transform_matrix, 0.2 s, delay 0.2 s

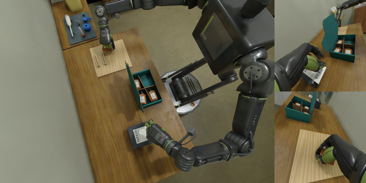R 558 -305 845, -19 12 -97, 38 93 4, 8, tips 16 28 124, 16 58 126, 7 45 63, -10 43 56, -22 42 51. L 471 276 931, -6 -42 -91, -69 67 -26, 17, tips 15 -31 124, 24 -63 125, 6 -63 125, -10 -40 66, -22 -39 59. Base. Camera 561 299 1631, -8 -30 -95, -95 30 -1
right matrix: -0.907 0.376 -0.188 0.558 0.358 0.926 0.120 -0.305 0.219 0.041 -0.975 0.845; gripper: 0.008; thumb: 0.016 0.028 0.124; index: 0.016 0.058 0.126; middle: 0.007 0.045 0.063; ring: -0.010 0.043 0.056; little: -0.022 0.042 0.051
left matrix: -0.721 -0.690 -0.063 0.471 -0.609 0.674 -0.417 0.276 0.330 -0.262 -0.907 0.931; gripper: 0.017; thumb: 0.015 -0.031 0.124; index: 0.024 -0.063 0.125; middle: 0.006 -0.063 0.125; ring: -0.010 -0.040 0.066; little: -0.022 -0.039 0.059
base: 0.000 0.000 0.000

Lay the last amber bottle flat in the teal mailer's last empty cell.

right matrix: -0.814 0.544 -0.204 0.514 0.514 0.838 0.184 -0.237 0.271 0.045 -0.962 0.895; gripper: 0.000; thumb: 0.020 0.065 0.108; index: 0.023 0.024 0.107; ring: -0.011 0.043 0.055
left matrix: -0.721 -0.690 -0.062 0.471 -0.610 0.674 -0.417 0.276 0.330 -0.263 -0.907 0.931; little: -0.021 -0.040 0.058
